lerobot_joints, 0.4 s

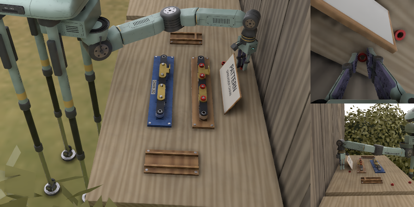R joints -39 98 86 48 87 98 132, 882 171 35, 0 0 -100, -62 78 0, 20. Torso joints 618. Base. Camera 777 -1319 1125, -16 71 -68, 98 21 -1
{"j1.pos": -38.9, "j2.pos": 97.8, "j3.pos": 85.8, "j4.pos": 48.2, "j5.pos": 86.9, "j6.pos": 98.3, "j7.pos": 131.8, "grip.pos": 17, "t1.pos": 617.6, "forward.pos": 0.0, "left.pos": 0.0, "turn_left.pos": 0.0}

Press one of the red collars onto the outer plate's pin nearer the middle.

{"j1.pos": -34.8, "j2.pos": 105.5, "j3.pos": 83.9, "j4.pos": 39.0, "j5.pos": 84.6, "j6.pos": 105.7, "j7.pos": 135.3, "grip.pos": 9, "t1.pos": 617.6, "forward.pos": 0.0, "left.pos": -0.1, "turn_left.pos": 0.0}
